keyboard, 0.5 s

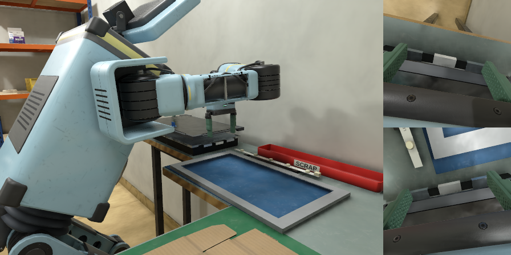R 116 249 1031, 3 100 -5, -82 0 -57, 110. L -152 252 1419, -3 100 4, 82 0 57, 110. Base. Camera 332, 0 22 98, 100 2 0

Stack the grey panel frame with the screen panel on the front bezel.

R> d24 f1 s64 L> d24 r1 s63
